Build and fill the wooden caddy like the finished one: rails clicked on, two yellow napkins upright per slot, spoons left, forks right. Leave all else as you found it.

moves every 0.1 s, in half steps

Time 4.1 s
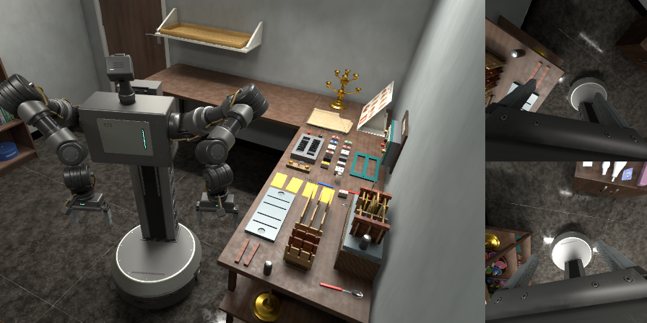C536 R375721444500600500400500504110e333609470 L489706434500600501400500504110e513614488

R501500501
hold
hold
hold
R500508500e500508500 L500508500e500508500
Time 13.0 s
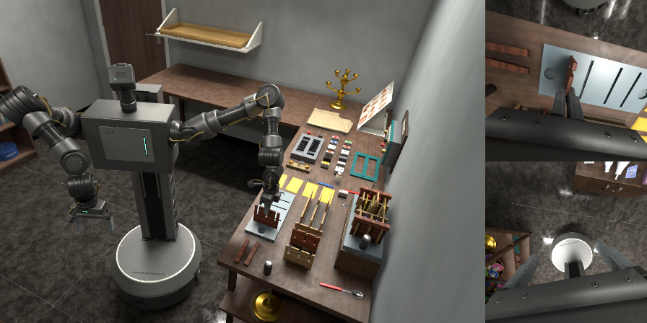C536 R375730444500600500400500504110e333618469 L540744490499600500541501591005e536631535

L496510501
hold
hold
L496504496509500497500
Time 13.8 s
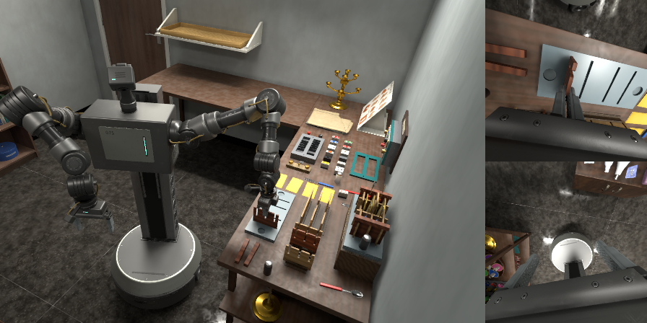C536 R375731444500600500400500504110e333618469 L539745488504599510541489591005e535632526

hold
hold
L499496501
L500472500
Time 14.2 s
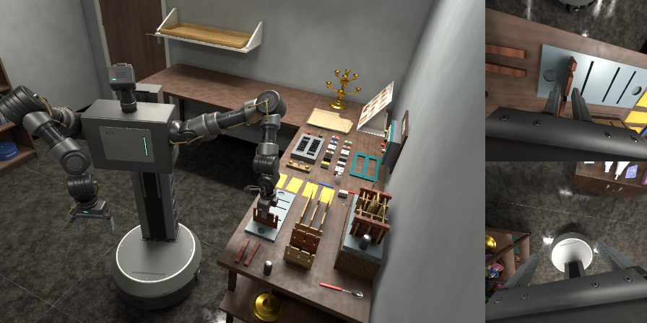C536 R376730444500600500400500504110e333618469 L539746488504599511541488591022e536632524

L504450493500500500508
L524450461497500500500e480472488
L544468427496500501500e488494462
L565490400494500503500e497520436
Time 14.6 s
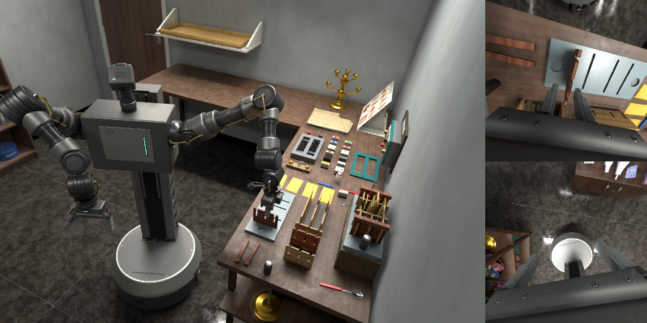C536 R375730445500600500400500504110e333619470 L543737481504599509541490591030e532628522

L572502387493500504500e500534422
L575508384491500503500e495540411
L573506386491500503500
L570504391491500503500
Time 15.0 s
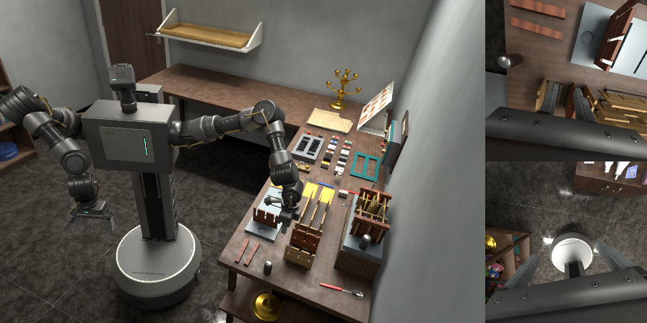C536 R376731444500600500400500504110e333619470 L558738458501600505541495591030e531635504

L565504400493500501500
L550504422494500500500
L532502447494500500500
L516500476
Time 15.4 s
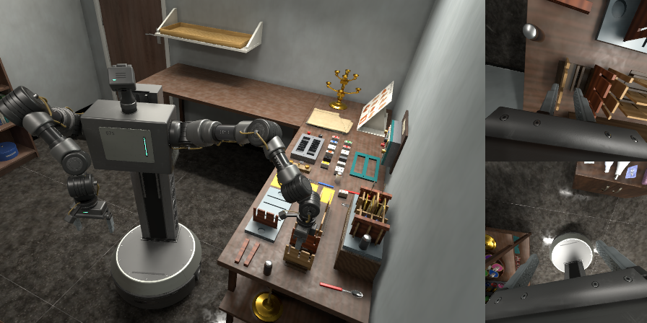C536 R376731444500600500400500504110e333619470 L568739442500600502541499591030e528645489

L506498492
hold
hold
hold
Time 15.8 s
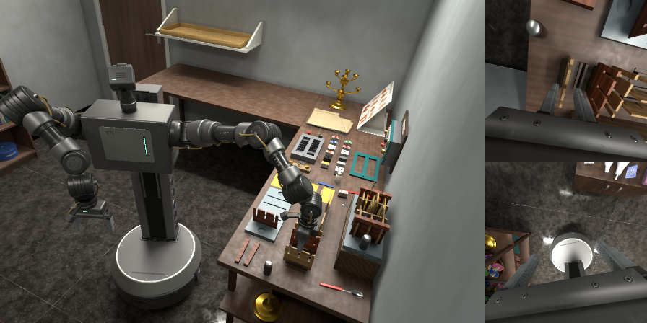C536 R375730444500600500400500504110e333619470 L570739440500600500541500591030e527645488

L501524501
L501544501
L501554501
L501546499
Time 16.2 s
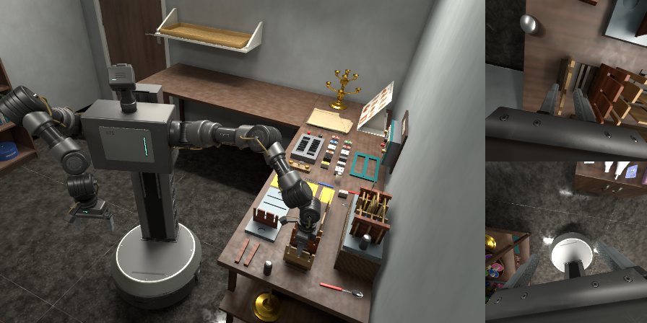C536 R375730444500600500400500504110e333619470 L570746440500600500541500591030e529650487

L503530500
hold
hold
L499498501500498500470
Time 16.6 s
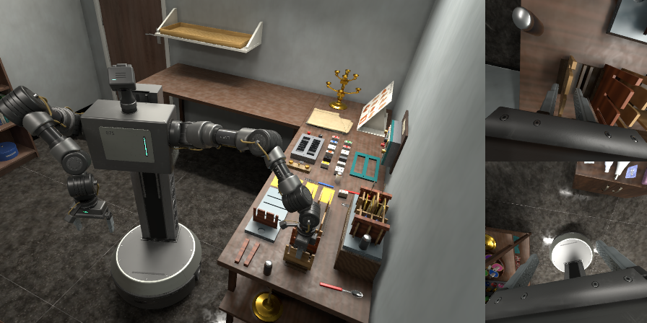C536 R375730444500600500400500504110e333619470 L570749440500600500541500591030e529652487

hold
hold
hold
hold
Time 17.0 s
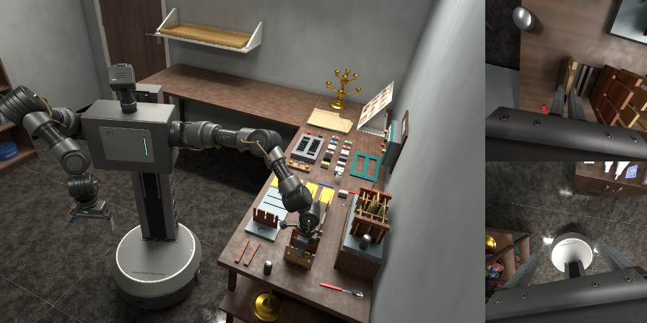C536 R376731444500600500400500504110e333619470 L570749440500600500540500592006e529652487

hold
hold
hold
L499474501500502500500
L497448506
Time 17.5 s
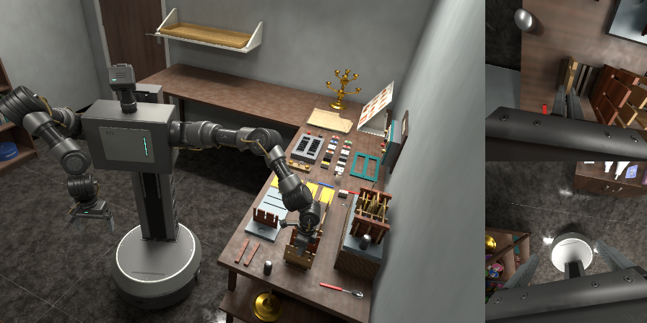C536 R376731444500600500400500504110e333619470 L570747440500600500541500591005e529651487

L489420527
L480406549
L474394566
L471394577
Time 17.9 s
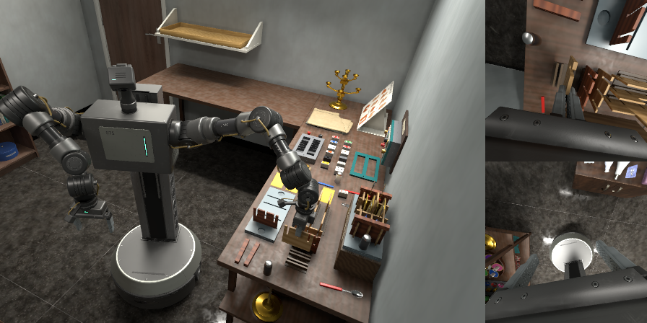C536 R375730444500600500400500504110e333619470 L566728450500600499541501591005e529636498

L465408591
L459426605
L455458618
L452488626
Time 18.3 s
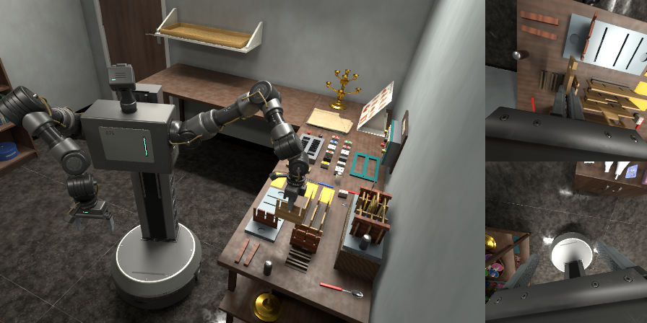C536 R375731444500600500400500504110e333619470 L558715472500600499541501591005e529623522

L452526623
L456556614
L461582598e517524578
L465594585e519532554
